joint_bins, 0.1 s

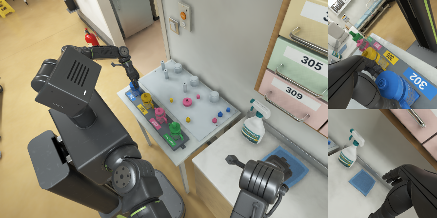R joints -63 76 91 125 87 -82 21, 376 -425 389, 0 0 -100, 100 0 0, 81, tips 13 -10 103, 18 89 104, 3 90 105, -11 90 102, -24 88 86. L joints 67 81 -96 82 130 -71 -114, 368 440 104, 0 0 -100, 15 99 0, 56, tips 16 -6 105, 19 -75 105, 4 -73 106, -8 -35 47, -18 -35 43. Torso joints 840. Base. Camera 101 -452 1009, 26 54 -80, 79 -60 -15

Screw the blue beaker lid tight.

128 128 128 128 128 128 128 255 128 128 128 128 128 128 128 128 128 128 128 128 128 128 128 130 129 130 131 127 126 133 229 127 133 128 128 124 128 128 124 128 128 128 130 128 128 129 128 128 128 128
